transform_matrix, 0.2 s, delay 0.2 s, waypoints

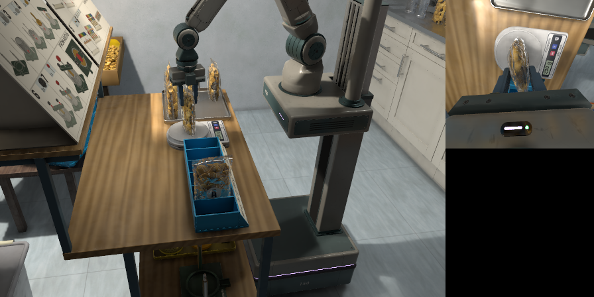R 497 86 152, 0 -1 -100, -98 -19 0, 36. Base. Camera 601 1286 747, -16 -82 -55, -98 18 1
matrix: 0.188 -0.982 0.002 0.497 -0.982 -0.188 -0.007 0.086 0.008 -0.001 -1.000 0.152; gripper: 0.036
base: 0.000 0.000 0.000

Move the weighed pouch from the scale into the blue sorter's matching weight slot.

matrix: 0.327 -0.945 0.005 0.494 -0.945 -0.327 -0.007 0.100 0.008 -0.002 -1.000 0.183; gripper: 0.031
base: 0.000 0.000 0.001
